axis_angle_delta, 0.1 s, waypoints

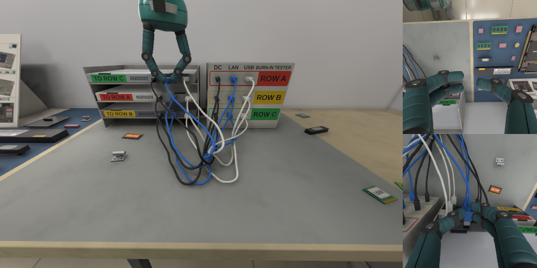R 538 81 158, 7 9 -99, -18 98 8, 7, tips 0 -16 145, 12 8 146, -12 9 147. L 399 359 243, 9 -1 -100, 10 100 0, 19, tips 0 19 129, 12 -18 131, -12 -17 130. Base. Head 0 29. Camera 193 0 189, 88 0 -48, 0 -100 0

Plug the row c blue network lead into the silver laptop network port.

right position: 0.2 0.0 0.2; gripper: 0.0; thumb: 0.0 1.4 -0.6; index: 0.0 -0.9 -0.4; middle: 0.0 -1.2 -0.5
left position: 0.0 0.0 0.0; gripper: 2.0; thumb: 0.0 0.1 0.0; index: 0.0 0.0 0.0; middle: 0.0 0.0 0.0
base: 0.0 0.0 0.0
head: 0.1 0.0
